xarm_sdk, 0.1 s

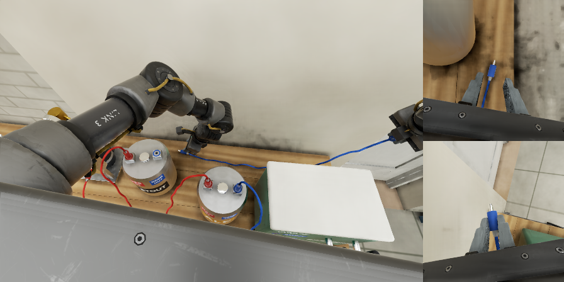R 524 -487 1098, 32 -29 -90, -86 -49 -15, 15. L 511 188 858, 10 50 -86, 99 -11 5, 36. Base. Camera 117 12 1599, 50 9 -86, 18 -98 0
right.set_servo_cartesian([523.7, -486.6, 1098.1, -170.3, -23.7, -64.5])
right.set_gripper_position(119)
left.set_servo_cartesian([511.1, 188.3, 858.1, 176.8, -30.2, 85.1])
left.set_gripper_position(282)
base.move(0.0, 0.0, 0.0)

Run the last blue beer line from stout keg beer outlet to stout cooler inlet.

right.set_servo_cartesian([523.7, -486.5, 1098.5, -170.3, -23.7, -64.5])
right.set_gripper_position(0)
left.set_servo_cartesian([512.6, 195.2, 828.9, 176.4, -32.4, 83.4])
base.move(0.1, 0.0, 0.0)
